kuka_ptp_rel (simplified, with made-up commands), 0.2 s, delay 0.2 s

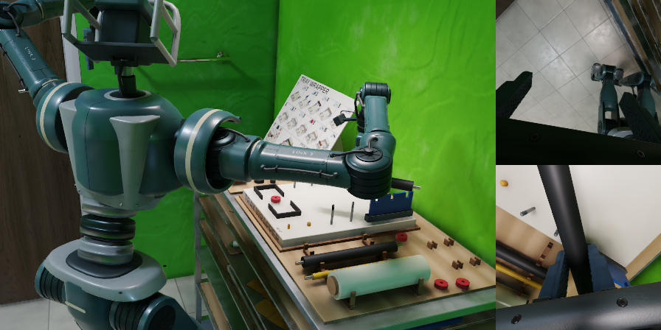R joints 103 84 -87 104 -85 105 -76, 377 -452 155, 0 0 -100, 99 12 0, 25. L joints 2 133 11 94 134 -97 11, 357 412 328, 0 0 -100, 0 -100 0, 110. Torso joints 356. Base. Camera -768 -771 640, 80 46 -37, 51 -86 3

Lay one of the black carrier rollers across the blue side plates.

R: PTP_REL {A1 -0.85, A2 -4.75, A3 -0.55, A4 -6.02, A5 -0.77, A6 -1.31, A7 7.04}
R: GRIP(13.6)
